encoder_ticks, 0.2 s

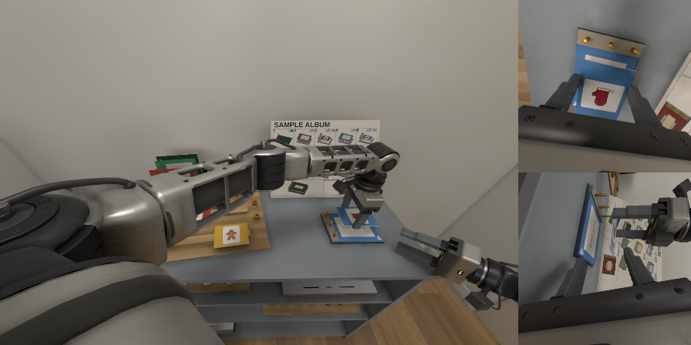R joints 73 25 -124 41 26 67 132, 567 -100 66, 13 97 -21, -17 23 96, 56. L joints 76 4 -80 47 73 -87 -9, 565 43 73, 0 0 -100, 79 62 0, 73. Torso joints 467. Base. Camera 108 53 504, 63 49 -60, 62 -79 0
2883,2335,633,2517,2344,2810,3551,56,2911,2091,1143,2582,2881,1053,1941,73,467,0,0,2048

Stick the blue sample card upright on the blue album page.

2883,2335,633,2517,2344,2810,3552,56,2910,2090,1143,2580,2881,1054,1940,69,467,0,0,2048
